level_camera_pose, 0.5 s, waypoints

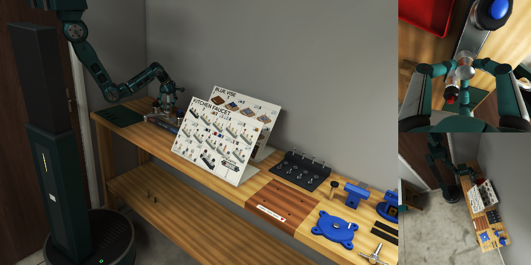R -149 662 1610, 0 100 0, -77 0 -64, 35, tips 0 -26 152, 23 13 152, -22 13 152. Base. Camera 791, 2 45 89, 100 -5 0
R463665653500600500423500436035t500500500i500500500m500500500 B500500500

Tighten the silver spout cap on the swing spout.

R463665652500600500505500400038t500498500m499500500
